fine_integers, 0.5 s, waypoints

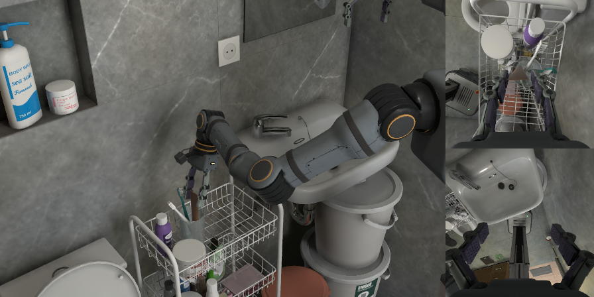R 607 13 1316, 0 0 -100, 0 -100 0, 106. L 405 600 934, -17 29 -94, 86 50 -1, 42. Camera -830 784 1874, 83 -18 -53, -23 -97 -3
60699,1350,131613,31393,-3,-44,10595,40465,59972,93402,-14120,-24516,-2404,4206

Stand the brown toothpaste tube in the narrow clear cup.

60699,1355,131627,31391,-3,-48,10597,40792,59477,99579,-14117,-24518,-2401,4208
